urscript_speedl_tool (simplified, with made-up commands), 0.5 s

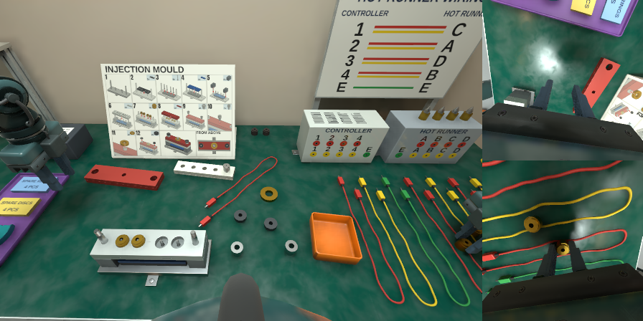R 531 503 260, 0 100 -1, 0 -1 -100, 25. L -412 386 356, -1 100 0, 1 0 100, 38. Base. Head 0 43. Camera 528, 0 68 73, 100 0 0

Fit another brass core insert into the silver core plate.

right: speedl(in_tool([-0.112, 0.004, -0.151, 0.00, 0.00, 0.00]), a=5)
right: rq_move(255)
left: speedl(in_tool([0.000, 0.000, 0.000, 0.00, 0.00, 0.00]), a=5)
left: rq_move(167)
set_base([0.000, 0.000, 0.000])
set_head([0.00, 0.00])
